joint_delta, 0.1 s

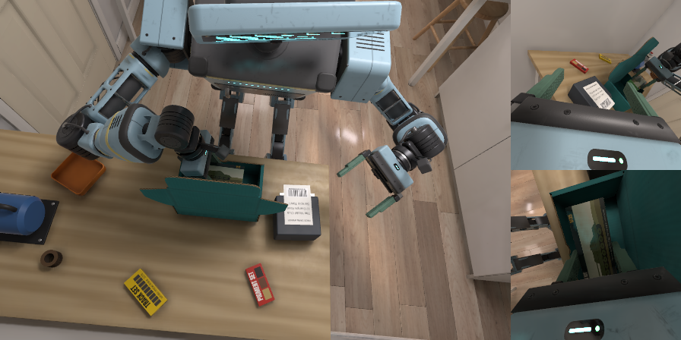R joints 100 36 -50 132 -91 100 -1, 391 -94 128, 6 35 -93, 100 -2 5, 56. L joints 29 46 29 142 -87 61 2, 428 261 199, 64 -73 -23, -68 -68 29, 110. Torso joints 304. Base. Camera 701 -12 888, -40 3 -92, -10 99 8

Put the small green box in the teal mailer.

R502475480489472498492495 L500499500500501500499500 B500500500
